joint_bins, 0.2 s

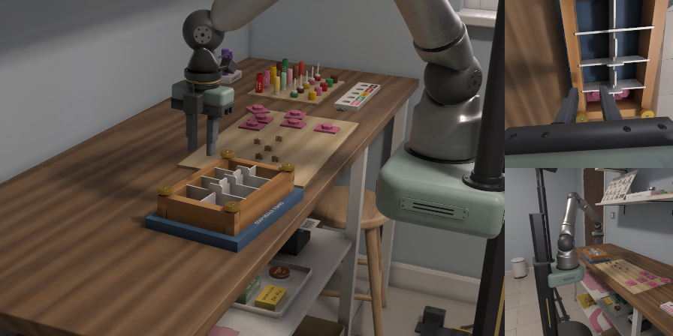R joints -62 34 -30 99 21 52 117, 447 335 137, 0 0 -100, -100 7 0, 30. Torso joints 503. Base. Camera -175 1616 639, 35 -87 -36, -92 -39 4

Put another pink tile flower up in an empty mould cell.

141 118 122 145 128 121 104 97 128 128 128 128
